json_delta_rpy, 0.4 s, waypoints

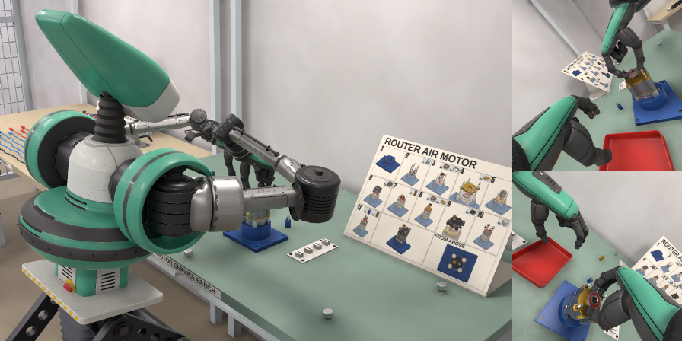R 472 8 136, -1 0 -100, 100 -3 -1, 26, tips 15 28 124, 23 69 125, 6 69 125, -10 42 56, -22 42 51. L 566 145 121, 15 -31 -94, -36 87 -34, 66, tips 15 -6 125, 24 -87 125, 6 -87 125, -9 -40 66, -22 -39 59. Base. Camera -512 -1039 722, 64 68 -34, 73 -68 1

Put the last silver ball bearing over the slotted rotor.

{"right": {"position": {"x": -0.6, "y": 0.6, "z": -1.5}, "grip": 0.11, "thumb": {"thumb_x": 1.0, "thumb_y": 9.0, "thumb_z": -2.0}, "index": {"index_x": 0.0, "index_y": -3.2, "index_z": -0.6}, "middle": {"middle_x": 0.0, "middle_y": -4.6, "middle_z": -1.3}, "ring": {"ring_x": -0.1, "ring_y": 0.2, "ring_z": -0.1}, "little": {"little_x": 0.7, "little_y": -0.8, "little_z": 0.6}}, "left": {"grip": 0.70, "thumb": {"thumb_x": 0.1, "thumb_y": 0.5, "thumb_z": 0.0}, "index": {"index_x": 0.0, "index_y": -0.2, "index_z": 0.0}, "middle": {"middle_x": 0.0, "middle_y": -0.4, "middle_z": -0.1}, "ring": {"ring_x": 0.0, "ring_y": 0.1, "ring_z": 0.0}, "little": {"little_x": 0.2, "little_y": 0.2, "little_z": -0.7}}}
